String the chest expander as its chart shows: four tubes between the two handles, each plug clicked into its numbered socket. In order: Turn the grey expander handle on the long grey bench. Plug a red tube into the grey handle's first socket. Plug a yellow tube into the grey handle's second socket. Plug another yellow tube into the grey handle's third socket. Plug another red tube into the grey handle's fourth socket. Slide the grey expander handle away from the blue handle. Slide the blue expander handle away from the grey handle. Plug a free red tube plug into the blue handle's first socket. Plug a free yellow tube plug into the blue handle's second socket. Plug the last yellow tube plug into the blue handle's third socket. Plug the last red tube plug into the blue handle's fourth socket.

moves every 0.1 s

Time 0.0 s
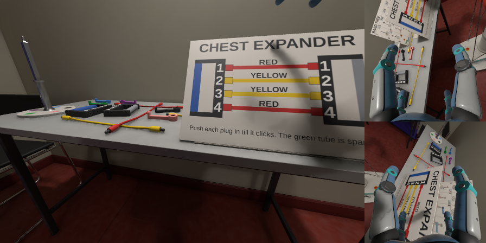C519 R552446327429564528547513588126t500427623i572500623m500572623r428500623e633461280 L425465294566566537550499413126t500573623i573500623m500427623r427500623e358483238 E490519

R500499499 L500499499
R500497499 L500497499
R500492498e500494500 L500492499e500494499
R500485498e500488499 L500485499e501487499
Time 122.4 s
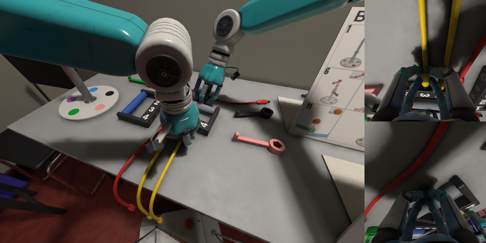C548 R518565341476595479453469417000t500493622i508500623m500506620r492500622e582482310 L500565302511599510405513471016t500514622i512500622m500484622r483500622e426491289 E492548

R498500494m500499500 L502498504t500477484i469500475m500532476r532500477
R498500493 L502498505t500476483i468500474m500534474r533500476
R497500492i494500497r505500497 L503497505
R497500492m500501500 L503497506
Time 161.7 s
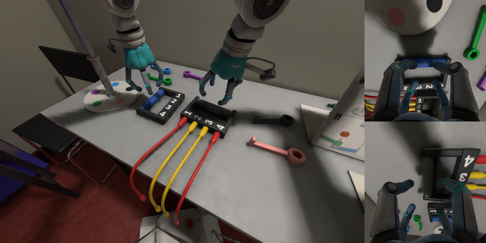C548 R526549334492598520402496481064t500462624i539500623m500539623r461500623e593462310 L471552342506600506468496595046t500529623i530500623m500470623r470500623e424461295 E492548

R500510500500499500500
R501521502500498500500
R501524502500498500500
R501522501
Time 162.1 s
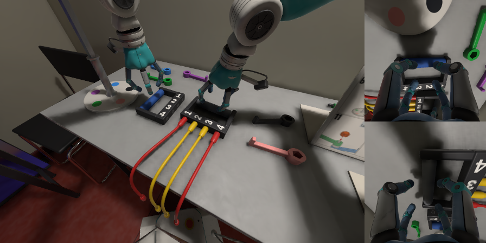C548 R527558335492598520402496478064t500462624i539500623m500539623r461500623e592467310 L471552342506600507468496595046t500529623i530500623m500470623r470500623e424461295 E492548

R501520499500499500500
R500516499t500505500i495500500m500496500r504500500
R500509499t500513500i488500500m500488500r512500500
Rt500513500i487500500m500488500r512500500
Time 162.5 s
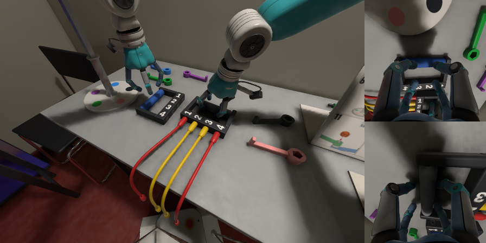C548 R527564334492598520403496478051t500469624i533500624m500533623r467500623e591472310 L471552342506600507468496595046t500529623i530500623m500470623r470500623e424461295 E492548

Rt500506500i488500500m500488500r512500500
Rt500505499i501500499m500499500r505500500
Rt500502500i500500499m500499500r503500500
Rt500510496i485500494m500488495r510500495
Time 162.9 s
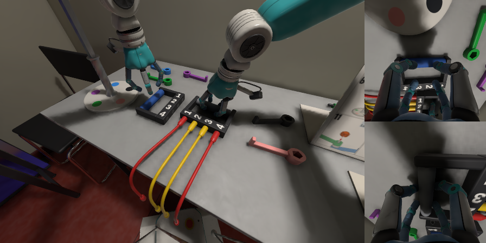C548 R527564334492598520403496478041t500475623i531500624m500529623r474500623e591472310 L471552342506600507468496595046t500529623i530500623m500470623r470500623e424461295 E492548

Rt500515493i474500489m500477490r519500491
Rt500515493i473500489m500476489r520500491
Ri475500490m500478491r517500493
Rm500478490r518500492
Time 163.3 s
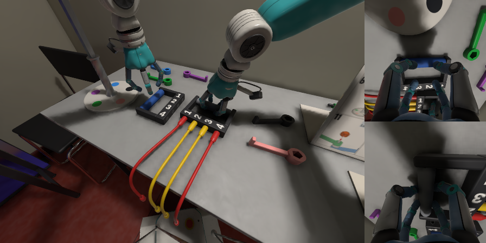C548 R527564334492598520403496478036t500477622i527500623m500527622r477500622e591472310 L471552342506600507468496595046t500529623i530500623m500470623r470500623e424461295 E492548

hold
Ri477501490r517500492
hold
Rt500513494i477501490m501479491
Ri477501490r516501493
Rt500514493i475501488m501477489r519501491
R500497500t500516492i472501486m501474487r521501489
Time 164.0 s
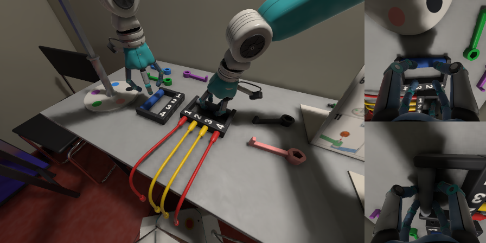C548 R527564334492598520403496478036t500477622i527500623m500527623r477500622e591472310 L471552342506600507468496595046t500529623i530500623m500470623r470500623e424461295 E492548

Rt500518491i470501484m501472485r524501487
Ri470501485m501472486r524501488
Rt500515493i474502487m501475488r520501490
Rt500517492i472502486m501473486r522501488
Ri470502485m501472486r524502488
R502498501i470502485m501472486r524502488
R507498508i470502485m501472486r524502488
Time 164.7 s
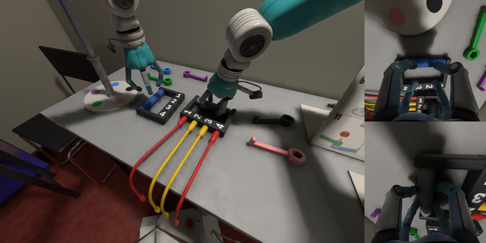C548 R527564335492598520403496478036t500478622i527500623m500526623r477500622e591472310 L471552342506600507468496595046t500529623i530500623m500470623r470500623e424461295 E492548

R512498516i471502486m501472486r523502488
R517499523500501500500i471502486m501472486r523502488
R519499527i472502486m501472486r523502488
R520498528500501500500i472502486m501472486r523502488e505496499
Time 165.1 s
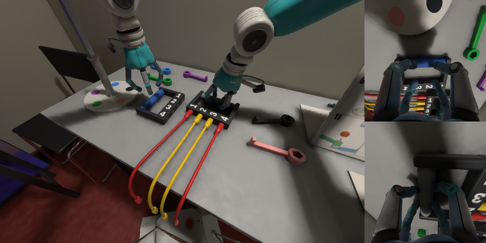C548 R533564344492598520402496478036t500478622i527500623m500526623r477500622e594471310 L471552342506600507468496595046t500529623i530500623m500470623r470500623e424461295 E492548

R521498528i472503486m501473486r523502488
R520498528500501500500i472503486m501473486r523502488
R520499527i472503486m501473486r522503488
R519499527t500511495i479503491m501480491r515503493
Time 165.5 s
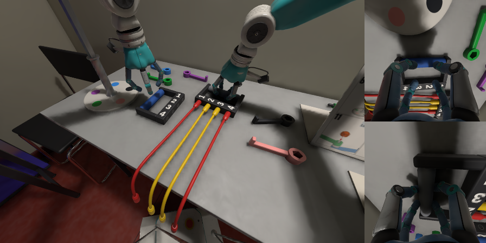C548 R541564356492598520402496479036t500478622i527500623m500526623r477500622e595471309 L471552342506600507468496595046t500529623i530500623m500470623r470500623e424461295 E492548

R519498527i480503491m501480491r515503493
R519498527500501500500i479503491m501480491r515503493
R519498527i478503491m501480491r515503493
R519498527i478503491m501479491r515503493
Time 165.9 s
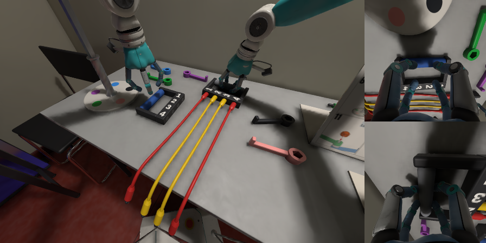C548 R549564368492598520402496480036t500477622i527500623m500526623r477500622e594474309 L471552342506600507468496595046t500529623i530500623m500470623r470500623e424461295 E492548

R519498527i478503491m501479491r515503493
R519498527500501500500t500513495i477504490m501478490r517503492
R518499526t500512495i478504490m501479490r515503493
R516498522i477504490m502478490r517503493
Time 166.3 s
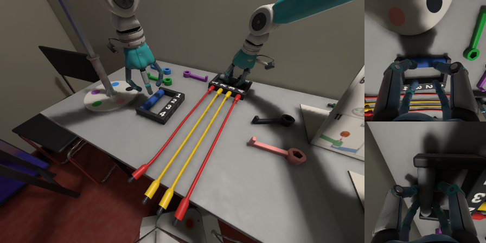C548 R557564379492598519402495481036t500477622i527500623m500527623r477500622e589480309 L471552342506600507468496595046t500529623i530500623m500470623r470500623e424461295 E492548

R514498518501501499500t500509497i483503494m501484494r512503496
R509499511t500503499i494501498m500494498r504501499
Rt500499500i501500500m500501500r499500500
Rt500498500i502500500m500502500r498500500
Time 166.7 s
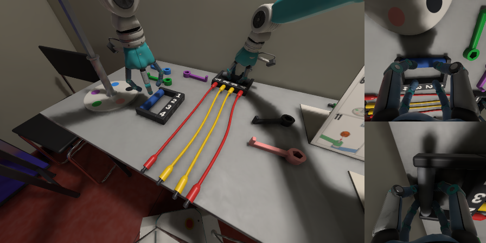C548 R561564384492598520402496481038t500476623i529500623m500527623r477500622e584483309 L471552342506600507468496595046t500529623i530500623m500470623r470500623e424461295 E492548

Rt500497500i503500500m500503500r496500500
R500499499t500496500i504500500m500504500r496500500
Rt500494500i504500500m500505500r494500500
Rt500495500i502500500r495500501
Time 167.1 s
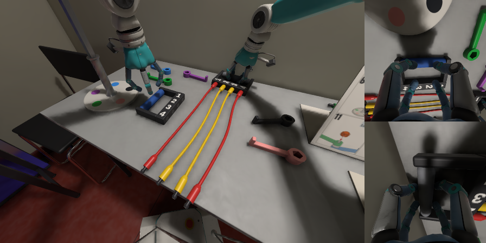C548 R561564384493598520402496481046t500471623i532500623m500531623r473500622e584483309 L471552342506600507468496595046t500529623i530500623m500470623r470500623e424461295 E492548

Ri499500500m500501500
hold
Rt500497500i502500500m500502500r496500500
Rr496500500
hold
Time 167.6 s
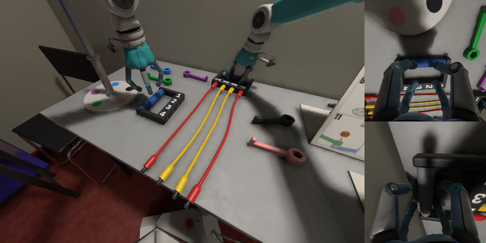C548 R561564384493598520402496482055t500466623i534500623m500534623r466500623e584483309 L471552342506600507468496595046t500529623i530500623m500470623r470500623e424461295 E492548

hold
hold
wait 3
Lt500509500i508500500m500492500r492500500
Li509500500m500491500
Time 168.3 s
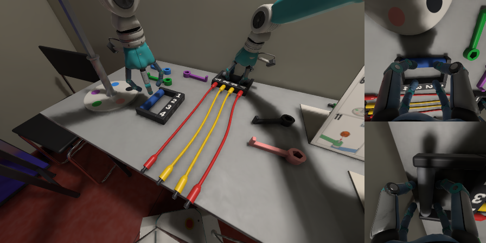C548 R561564384493598520402496482056t500466623i535500623m500535623r466500623e584483309 L471552342506600507468496595048t500531623i531500623m500469623r469500623e424461295 E492548

hold
Lr496500500
hold
hold
hold
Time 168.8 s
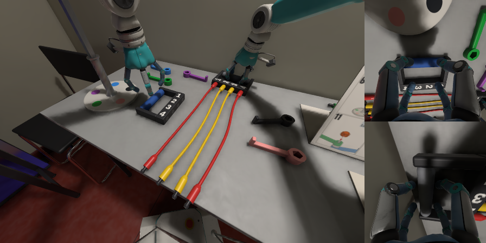C548 R561564384493598520402496482056t500466623i535500623m500535623r466500623e584483309 L471552342506600507468496595063t500538623i538500623m500461623r462500623e424461295 E492548

hold
L501510499
L502520500500501500500
L502524499e510518500
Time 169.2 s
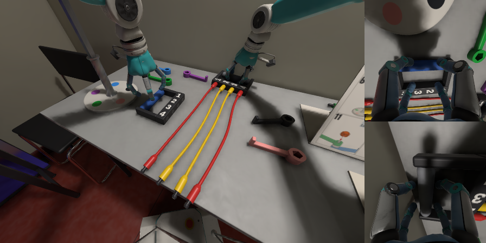C548 R561564384493598520402496482056t500466623i535500623m500535623r466500623e584483309 L472558342506600506468496595063t500538623i539500623m500461623r461500623e425465295 E492548

L502522499
L501519499501500500500
L500516499t500496500i496500500m500505500r504500500
L500509500t500488500i488500500m500512500r512500500
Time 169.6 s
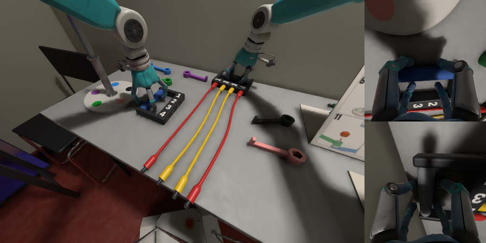C548 R561564384493598520402496482056t500466623i535500623m500535623r466500623e584483309 L472567342506600507469496595060t500537623i537500623m500463623r463500623e428471294 E492548

Lt500488500i488500500m500512500r512500500
Lt500489500i488500500m500512500r512500500
Lt500493498i490500497m500511497r510500497
Lt500485493i479500490m500522490r521500490
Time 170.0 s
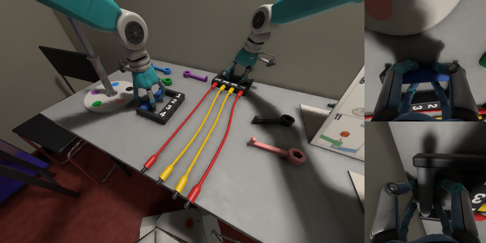C548 R561564384493598520402496482056t500466623i535500623m500535623r466500623e584483309 L472567342506600507469495595039t500526623i526500623m500474623r473500623e429472294 E492548

Lt500477487i468500481m500532480r532500481
Lm500531481
Lt500477487i469500481m500532480r532500481
hold
Lr532500481
hold
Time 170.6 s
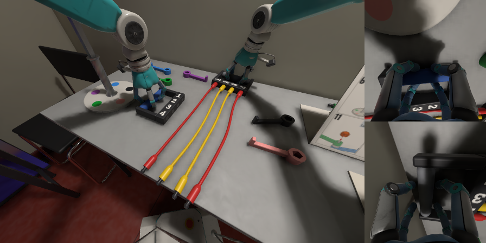C548 R561564384493598520402496482056t500466623i535500623m500535623r466500623e584483309 L472567342506600507468495595034t500524622i524500621m500476622r475500622e429472294 E492548

hold
hold
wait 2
L500497499
hold
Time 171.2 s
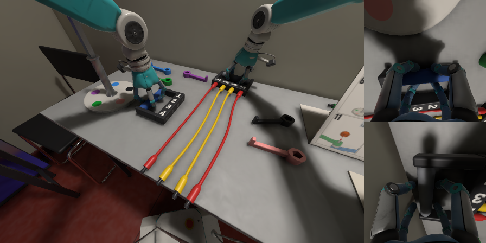C548 R561564384493598520402496482056t500466623i535500623m500535623r466500623e584483309 L472567342506600507468495595034t500524622i524500621m500476622r475500622e429472294 E492548

L500498499
hold
hold
L496498491500494500500
L491498482500488500500
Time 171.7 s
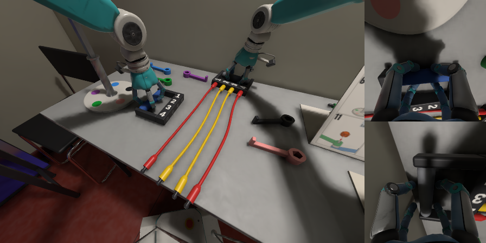C548 R561564384493598520402496482056t500466623i535500623m500535623r466500623e584483309 L471567339505600507463495593034t500524622i524500621m500476622r475500622e427471294 E492548

L486497473500481500500
L483498465499476499500e483474500
L481498462499474499500
L480498460499473499500
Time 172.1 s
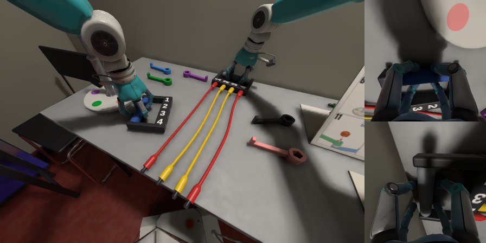C548 R561564384493598520402496482056t500466623i535500623m500535623r466500623e584483309 L463566325503600509433495574034t500524622i524500621m500476622r475500622e421461295 E492548

L480497460499472499500
L480497461499472500500
L481497463499473500500
L483498466500476499500
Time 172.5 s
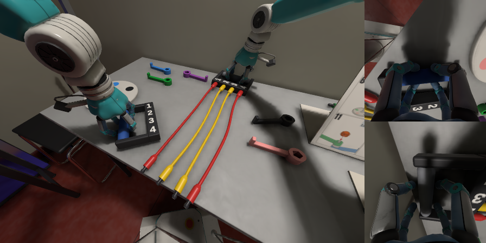C548 R561564384493598520402496482056t500466623i535500623m500535623r466500623e584483309 L455566309499600509410495543034t500524622i524500621m500476622r475500622e415454293 E492548

L486498473500481499500
L490499481499487500500t500483492i476500488m499525487r526500487
L495499490499493500500t500494498i491500497m500509497r510500497
Lt500501500i501500500m500499500r499500500
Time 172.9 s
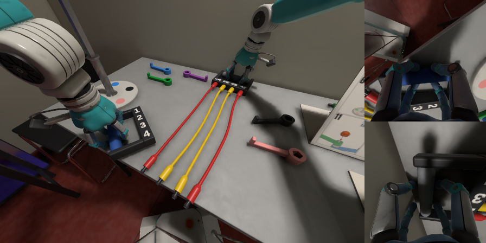C548 R561564384493598520402496482056t500466623i535500623m500535623r466500623e584483309 L451566302498600508404495528036t500525622i525500622m500475622r474500622e409454292 E492548

L500499499t500502500i502500500m500498500r498500500
Lt500503500i502500500m500498500r497500500
hold
hold
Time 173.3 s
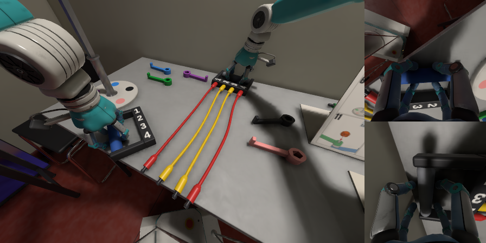C548 R561564384493598520402496482056t500466623i535500623m500535623r466500623e584483309 L451566302498600508404495528043t500528622i528500622m500472623r471500622e409454292 E492548

Li500500499m500500499r499500499
Lt500503500i503500500m500496500r497500500
Lt500505500i506500500m500494499r496500500
Lt500505501i507500501m500494500r496500501
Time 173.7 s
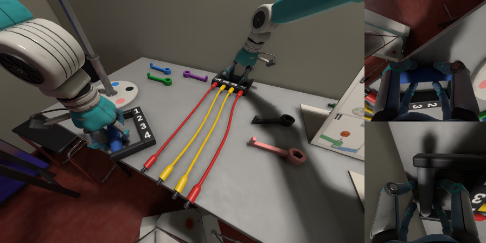C548 R561564384493598520402496482056t500466623i535500623m500535623r466500623e584483309 L451566302498600508404496528050t500532622i531500622m500468622r469500622e409454292 E492548

Li505500501m500496501r497500501
Lt500502501m500498501r497500501
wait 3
Lt500491500i492500500m500508500r509500500
Lt500497499i496500499m500504499r504500499
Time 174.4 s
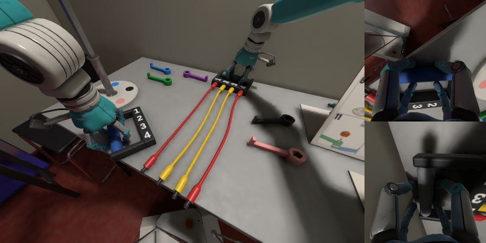C548 R561564384493598520402496482056t500466623i535500623m500535623r466500623e584483309 L451566302498600508404496528053t500533623i534500623m500466623r466500623e409454292 E492548

Lt500488496i483500495m500517495r517500495
Lt500495500i496500500m500505500r505500500
Lt500497501i501500501m500500501r500500501
Lt500496499i491500498m500508498r508500498
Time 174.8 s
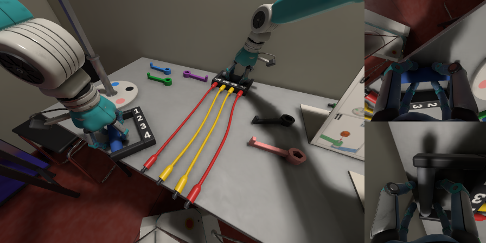C548 R561564384493598520402496482056t500466623i535500623m500535623r466500623e584483309 L451566303498600508404496528040t500526623i528500623m500473623r473500623e409454292 E492548

Lt500485493i476500489m500523489r524500489
Lt500476486i465500479m500535479r535500478
Lm500533480r533500479
Lt500479488i468500481m500531481r532500480
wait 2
Lt500480489
hold
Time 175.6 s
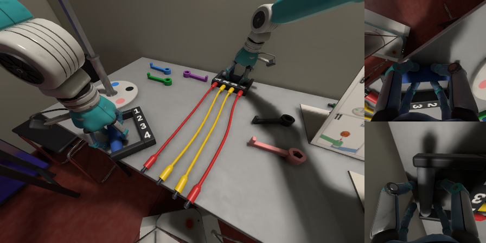C548 R561564384493598520402496482056t500466623i535500623m500535623r466500623e584483309 L451566302498600508404496528034t500524621i525500621m500476621r476500622e409454292 E492548

L499498502
L496498507e502497501
L494498511
L494498511
